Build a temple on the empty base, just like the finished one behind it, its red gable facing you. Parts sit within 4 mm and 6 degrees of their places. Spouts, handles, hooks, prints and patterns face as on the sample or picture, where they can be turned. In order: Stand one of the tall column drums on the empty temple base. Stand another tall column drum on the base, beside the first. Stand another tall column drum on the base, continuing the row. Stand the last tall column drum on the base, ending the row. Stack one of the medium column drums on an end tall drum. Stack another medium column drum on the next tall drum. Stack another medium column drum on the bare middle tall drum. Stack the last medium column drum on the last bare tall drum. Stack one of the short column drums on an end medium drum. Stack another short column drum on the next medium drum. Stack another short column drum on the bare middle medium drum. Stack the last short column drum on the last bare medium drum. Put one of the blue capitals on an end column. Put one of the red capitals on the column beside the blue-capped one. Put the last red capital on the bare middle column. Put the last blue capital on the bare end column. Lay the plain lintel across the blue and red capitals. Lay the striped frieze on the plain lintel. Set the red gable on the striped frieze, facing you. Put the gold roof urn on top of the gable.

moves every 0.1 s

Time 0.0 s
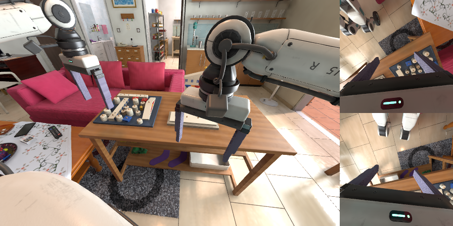C538 R524573298500600500412500548128e586519258 L430563343500600500412500548128e383511286

hold
R500498500 L500498500
R500491500e500491500 L500491500e500491500
R500483500e500482500 L500483500e500483500
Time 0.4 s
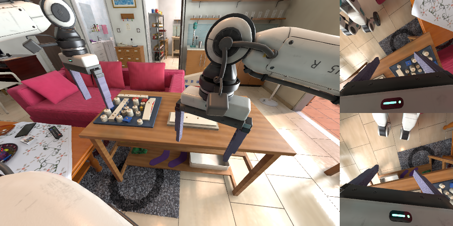C538 R524573298500600500412500548128e586520258 L430562343500600500412500548128e384512286

R500477500e500478500 L500477500e500478500
R500474500e499477500 L500474500e501476500
R500476500e499477500 L500476500e501476500
R500478500e500478500 L500479500e500478500
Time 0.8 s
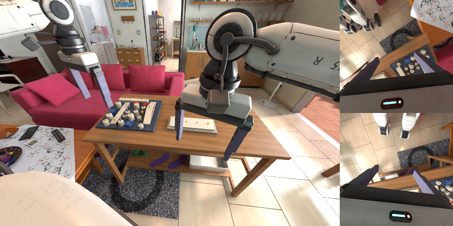C538 R524572298500600500412500548128e586520258 L430561343500600500412500548128e384511286

R500479500e500479500 L500479500e500479500
R500481500e500480500 L500481500e500481500
R500487500e501484500 L500487500e499484501
R500494500e501492501 L500494500
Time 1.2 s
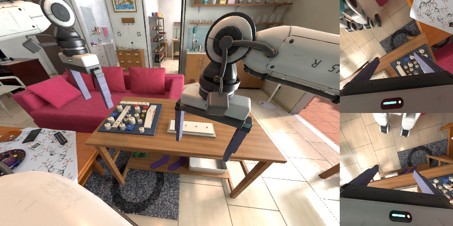C538 R524573298500600500412500548128e586520258 L430562343500600500412500548128e384511286

Re501498500
hold
hold
hold
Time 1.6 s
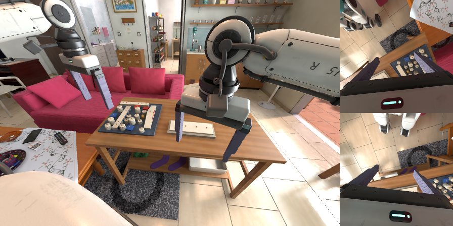C538 R524573298500600500412500548128e586519258 L430563343500600500412500548128e383511286

B500500501
B500500508
B500500521
R499500500 L499500500 B500500536
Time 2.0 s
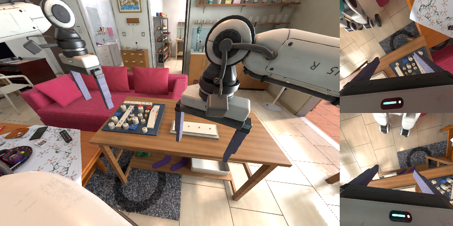C538 R524573298500600500412500548128e587519257 L429562343500600500412500548128e384511287

B500500549
B500500559
R499500500 L499500499 B500500566
B500500570
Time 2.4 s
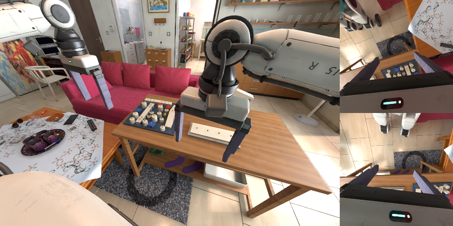C538 R523573298500600500412500548128e587519256 L429563343500600500412500548128e385511289

B500500571
B500500568
B500500561
B500500552
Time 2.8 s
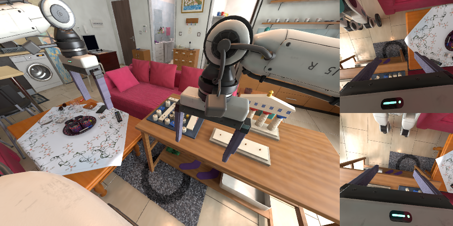C538 R523573298500600500412500548128e587519256 L429563343500600500412500548128e385512288

B500500540
B500500526
R501500500 L501500501 B500500511
R502500500 L502500501 B506500501
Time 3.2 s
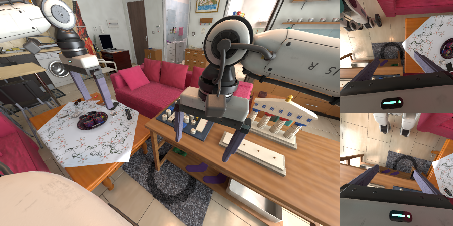C538 R524573298500600500412500548128e586519258 L429563343500600500412500548128e383511286

B516500498
B528500499
B540500500
B549500501
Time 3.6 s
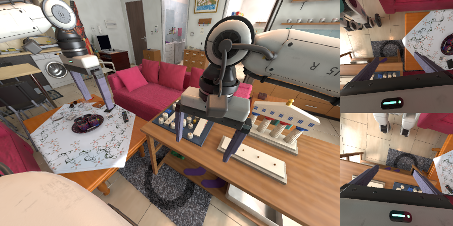C538 R524573298500600500412500548128e585519256 L430563343500600500412500548128e382511284

B556500501
B561500500
B563500500
B563500500
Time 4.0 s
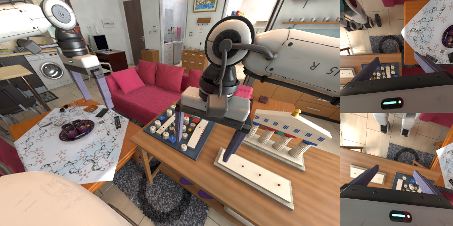C538 R524573298500600500412500548128e584519255 L430563343500600500412500548128e382511283

B561500500
B556500500
B548500500
B539500500
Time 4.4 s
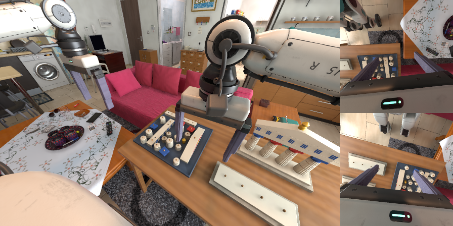C538 R524573298500600500412500548128e585519256 L430563343500600500412500548128e382511284

B528500500
B517500500
B506500498
B500500491
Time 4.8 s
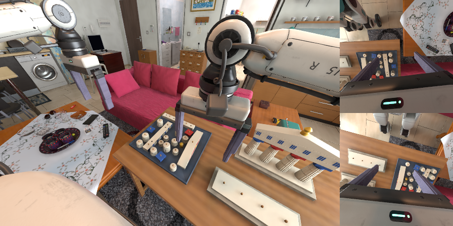C538 R524573298500600500412500548128e586519258 L430563343500600500412500548128e383511285

B498500479
B499500466
L502500501 B501500454
R501500500 B501500444
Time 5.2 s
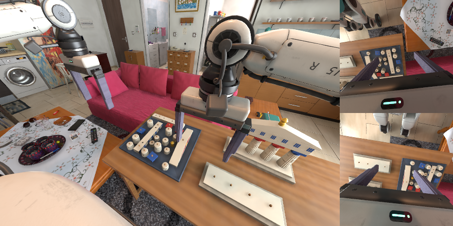C538 R524573298500600500412500548128e586519258 L430563343500600500412500548128e384511286

B501500436
R501500499 L501500500 B500500430
B500500427
B500500426
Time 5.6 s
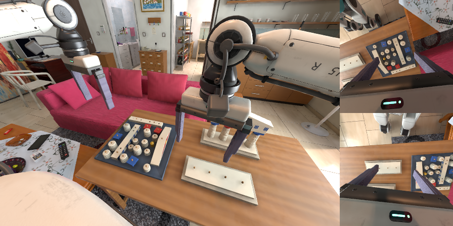C538 R524573298500600500412500548128e585519261 L430563343500600500412500548128e382510283

B500500427
B500500431
B500500438
B500500447
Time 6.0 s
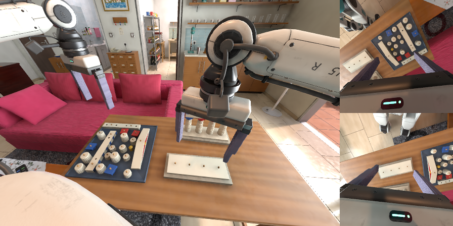C538 R524573298500600500412500548128e585519260 L430563343500600500412500548128e382510284

B500500457
L499500500 B500500469
B500500482
R499499501 L499500500
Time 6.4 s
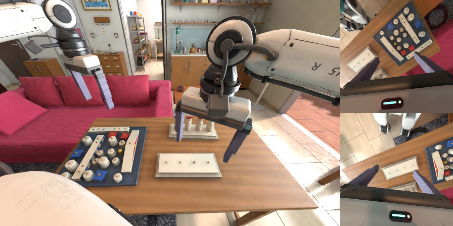C538 R524573298500600500412500548128e586519258 L430563343500600500412500548128e384510286

R498499501 L498500499
R499500500
L500500500
hold
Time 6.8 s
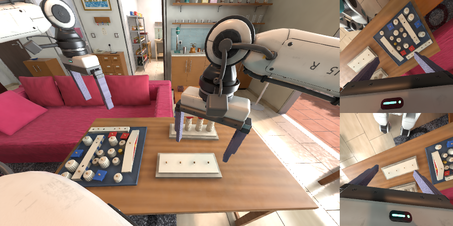C538 R524573298500600500412500548128e586519258 L430563343500600500412500548128e383511286

hold
hold
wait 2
L500503502501500500500
L499506506502500500500
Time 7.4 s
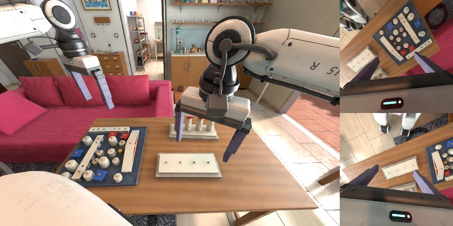C538 R524573298500600500412500548128e586519258 L430563344500600501412500548128e383511286

L498510509503501501500
L498514512504501501500
L499517515506501501500
L498520519507502502500e499505502
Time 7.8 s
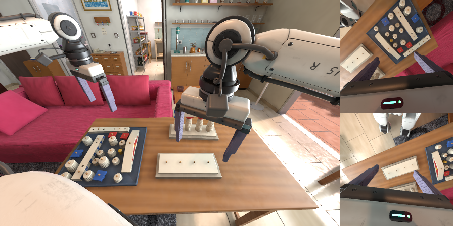C538 R524573298500600500412500548128e586519258 L429569349499600507413496549128e383514287

L498522521508503502500e499505502
L499525523509504502500e497510502
L500528525511506502500e497514503
L502530526512508502500e497515503
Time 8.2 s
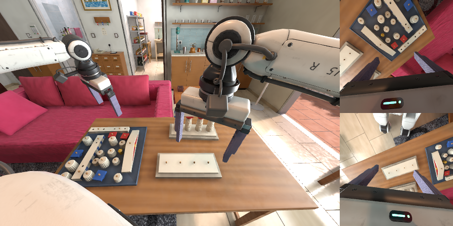C538 R524573298500600500412500548128e586519258 L428582360496597523418484554128e382518288

L506530526512509501500e497516503
L511530525513511501500e497517503
L516531523514514501500e497519503
L522531521515516500500e497518502
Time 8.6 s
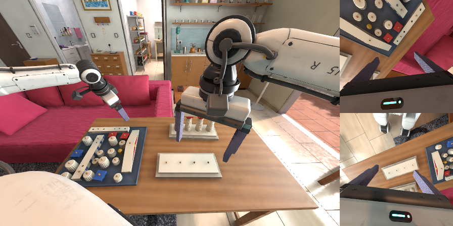C538 R524573298500600500412500548128e586519258 L433594370499592539427473563128e381525290

L527527518515516499500e498515502
L527519515516513497500e500505501
L521510513515508495500e501491499
L517502509513505492500e502480497
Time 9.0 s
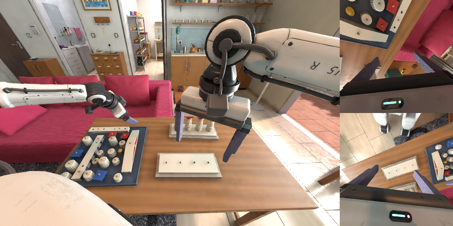C538 R524573298500600500412500548128e586519258 L444603377513579560438459567128e380528290

L516501502510505490500e505473497
L519503492506507489500e506472497
L521508480501510489500e508472497
L522511469497512489500e509472497
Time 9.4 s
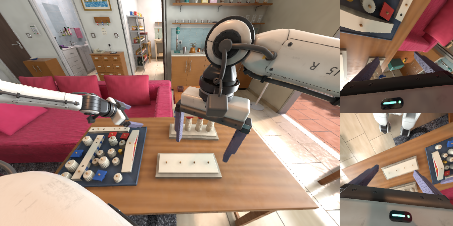C538 R524573298500600500412500548128e586519258 L452605372533571562441464572128e383516289

L521511465496518493500e510475499
L521504476504530503500e510482503
L521496496518542515500e509492508
L519492509529548522500e508499510
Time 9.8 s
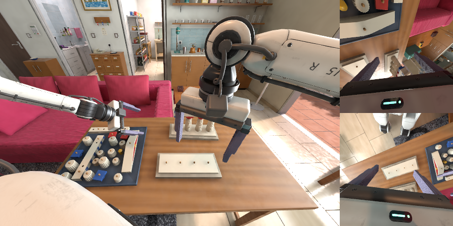C538 R524573298500600500412500548128e586519258 L461606365553569550488448585128e387509290

L516493512532549525500e506503510
L512497509532549526500e505504510
L508502507535554531500
L501508505533551530500
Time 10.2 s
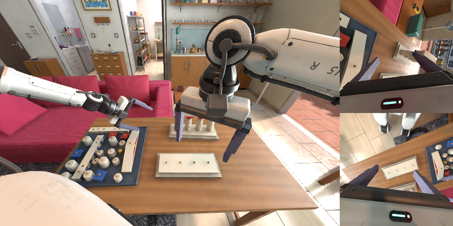C538 R524573298500600500412500548128e586519258 L466606368559570540563429531128e390510295

L494510505530548528500
L488513506528546529500
L482516508526545530500e505506509
L476517510523544530500e503509508
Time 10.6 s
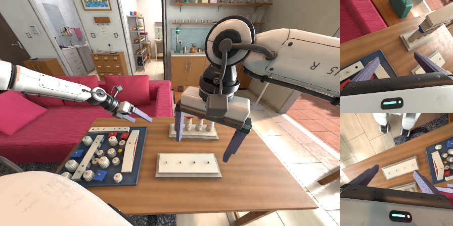C538 R524573298500600500412500548128e586519258 L459612371550581531581468452128e392513299

L475517506520544529500e500511506
L483514493515546524500e494517502
L494510477508544517500e487526497
L498506470504540512500e483531492
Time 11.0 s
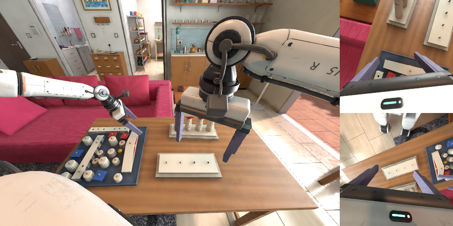C538 R524573298500600500412500548128e586519258 L454617366540590517535502407128e389521300

L494502471504536510500e483531489
L487500476504533510500e485532489
L482499481504530510500e487531489
L475499484504527510500
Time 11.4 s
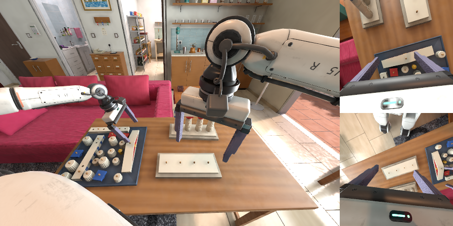C538 R524573298500600500412500548128e586519258 L447617356531595506486511402128e382535294

L472498487504524509500
L470496490503521509500
L468497491502518510500e493520487
L468497492502515510500e495518488
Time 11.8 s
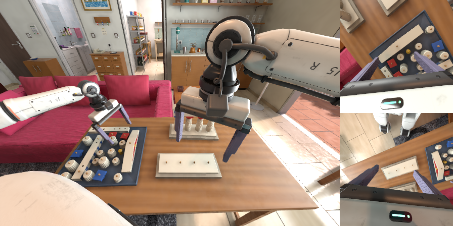C538 R524573298500600500412500548128e586519258 L433616352519598503455512411128e378547288

L468498491501513509500e496516489
L470497492500511508500e497515490
L472497492500509508500
L475497492500507507500
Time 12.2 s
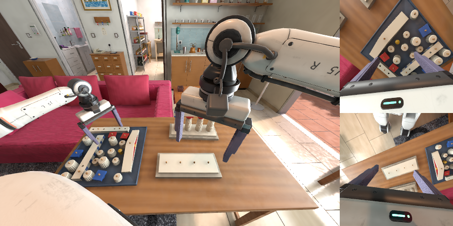C538 R524573298500600500412500548128e586519258 L420614348508600502440507420128e377555283

L477498491499506506500
L480498493499504505500
L484498494499503504500
L489499495499503503500e501506498
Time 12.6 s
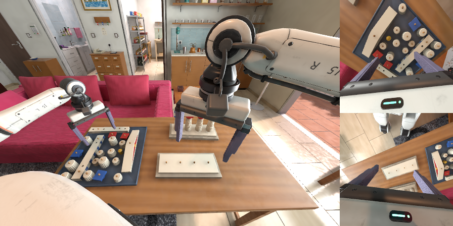C538 R524573298500600500412500548128e586519258 L412614345501600501435502424128e376559279

L493499496499502502500
L496499498
hold
hold
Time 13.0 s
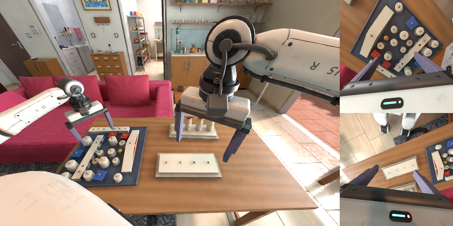C538 R524573298500600500412500548128e586519258 L411613344500600500434500425128e376560279

R501498495 L501504496500500501500
R503496489 L503508490500501501460
R507492479 L505513482501503503460
R509488469 L506519475503505504460
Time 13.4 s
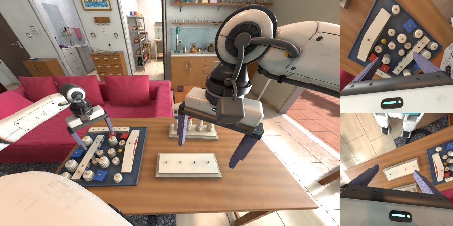C538 R526571291500600500412500548128e589518256 L412618338497600502432499427109e376563275

R512485461e521484480 L507524469505507505460
R513484455e523478474 L508526467506507505460
R513483453499501500500e522481473 L507523472504505503466
R513483454 L505519481
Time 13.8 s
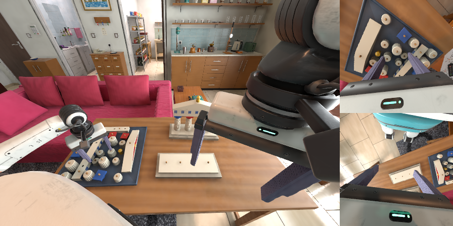C538 R531564272500600501413499549128e599511246 L415628326492599509426500433074e375571262

R512485459 L503513490
R511487465 L501507496
R508491475 L500503499
R504495485
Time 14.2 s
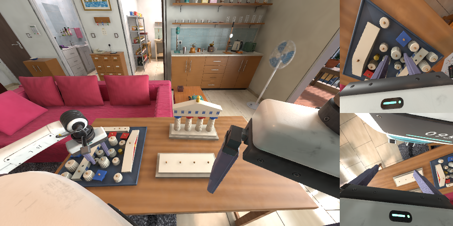C538 R535559258500600501413500549128e605508237 L416631324492599509426500433054e375573259

R501497493
R500499498
hold
hold
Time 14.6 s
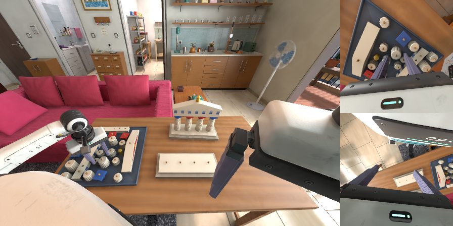C538 R536558257500600500413500549128e606507236 L416631324492599509426500433054e376573259

L500505501500499501500
L500511501500497500500
L500516500500496500500
L500519500500497500500
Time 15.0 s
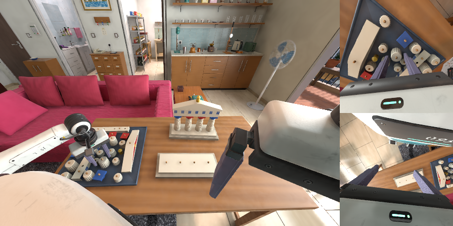C538 R535558257500600500413500549128e606508237 L416637324491599508429499430054e376573259

L500516500500498500500
L500510500
L500504500
L500501500
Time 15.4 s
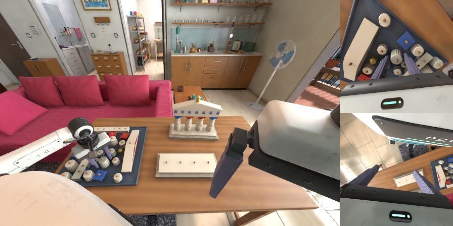C538 R535558257500600500413500549128e606508237 L416640324491599508430499429054e376574259

hold
L500500500500500500474
hold
hold
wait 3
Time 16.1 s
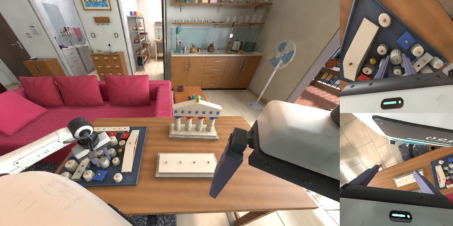C538 R535558257500600500413500549128e606508237 L416640324491599508430499429041e376574259

L500497500
L500491500
L504482500
L510473500
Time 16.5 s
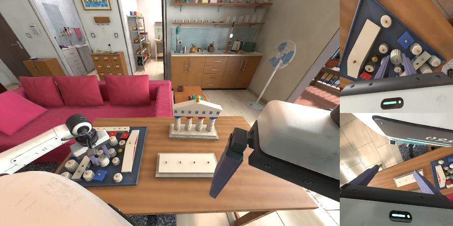C538 R535558257500600500413500549128e606508237 L417635324491599508430500429041e376573260

L521470500
L534474500
L540481500
L540489500
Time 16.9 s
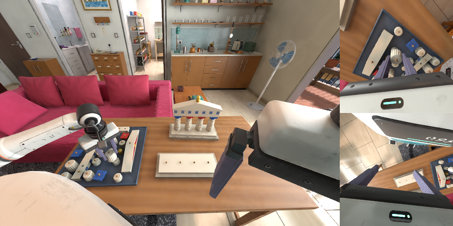C538 R535558257500600500413500549128e606507237 L431625324490599508430499429041e376567273

L540494500500501498500e507469541
L534497500e510474535
L525499500500500499500e511490525
L522501500e512511516
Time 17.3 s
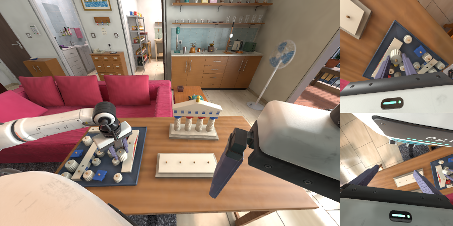C538 R535558257500600500413500549128e606507237 L444623324490599509429499429041e380557288

L522501500e515525512
L521500500
L525501500
L538501500e536535521
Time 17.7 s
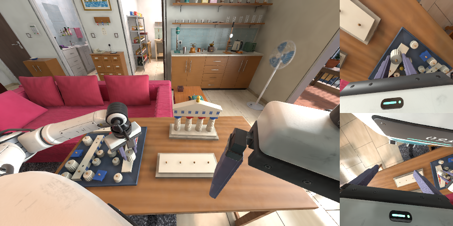C538 R536558257500600500413500549128e606508237 L455624324491599508429499429041e389570294

L550501500500501500500e546527530
L555500500e549516534
L556500500500501499500e549506532
L555500500e548499529
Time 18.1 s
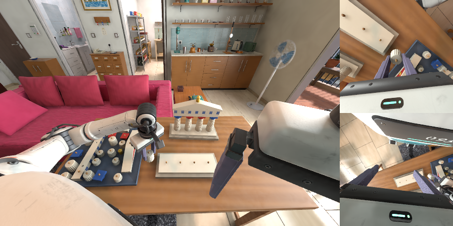C538 R535558257500600500413500549128e606508237 L479625324490599508428499430041e411578308

L555501500e547492527
L555501499500501499500e547488524
L554501499e548484521
L555501499500501499500e548480518
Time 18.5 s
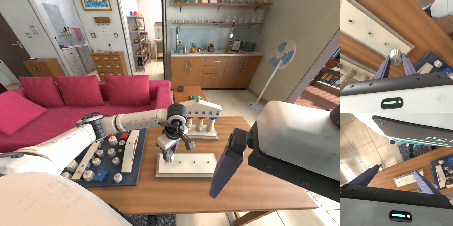C538 R535558257500600500413500549128e606507237 L503625324490599508428499431041e433573319

L555501499e548478514
L554500500501501499500e549478509
L554501500e550486502
L555501499500501498500
